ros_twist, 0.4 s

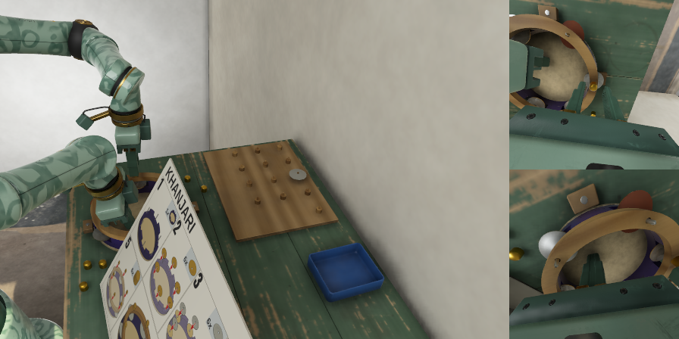R 473 132 15, 15 22 -96, -32 93 16, 0. L 448 248 78, 0 -1 -100, -32 95 -1, 32. Base. Camera 781 -471 676, -6 78 -62, 99 13 6

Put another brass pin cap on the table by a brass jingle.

right_twist: {linear: {x: 0.000, y: 0.000, z: 0.000}, angular: {x: 0.00, y: 0.00, z: 0.00}}
right_gripper: {position: 0.000}
left_twist: {linear: {x: 0.001, y: -0.002, z: -0.026}, angular: {x: 0.00, y: 0.00, z: 0.00}}
left_gripper: {position: 0.032}
cmd_vel: {linear: {x: 0.000, y: 0.000}, angular: {z: 0.000}}
